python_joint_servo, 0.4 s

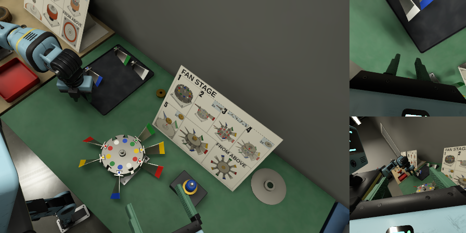R joints 66 46 -4 115 -53 72 -10, 417 -197 1266, 6 100 -7, 95 -8 -31, 110. L joints 99 70 -77 130 -92 93 119, 372 304 968, 0 -1 -100, 86 -51 0, 40. Torso joints 446. Base. Camera 369 -263 1828, 29 35 -89, 86 -50 9
right.servo_j([1.157, 0.794, -0.062, 2.000, -0.932, 1.257, -0.174])
right.gripper.move(0.110)
left.servo_j([1.728, 1.219, -1.340, 2.268, -1.612, 1.629, 2.079])
left.gripper.move(0.040)
torso.move(0.446)
base.move(0.000, 0.000, 0.000)

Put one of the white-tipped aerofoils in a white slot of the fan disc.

right.servo_j([1.157, 0.794, -0.062, 1.999, -0.932, 1.257, -0.174])
left.servo_j([1.680, 1.394, -1.308, 2.119, -1.609, 1.587, 2.298])
